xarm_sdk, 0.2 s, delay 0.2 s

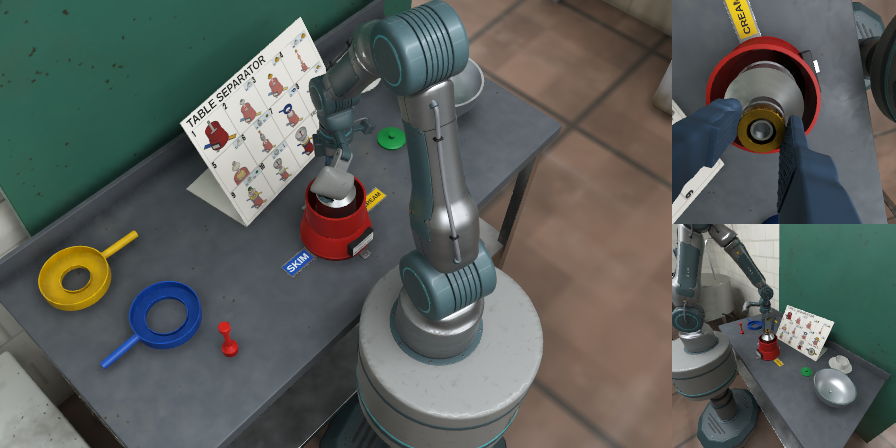R 351 -189 209, -5 5 -100, -64 77 7, 37. Base. Camera -122 645 1442, 28 -49 -82, -87 -49 0
arm.set_servo_cartesian([350.7, -189.5, 209.2, 175.8, -0.3, -140.4])
arm.set_gripper_position(345)
base.move(0.0, 0.0, 0.0)

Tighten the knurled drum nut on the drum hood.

arm.set_servo_cartesian([364.6, -185.1, 209.0, 175.3, 0.3, -191.8])
arm.set_gripper_position(302)
base.move(0.0, 0.1, 0.0)
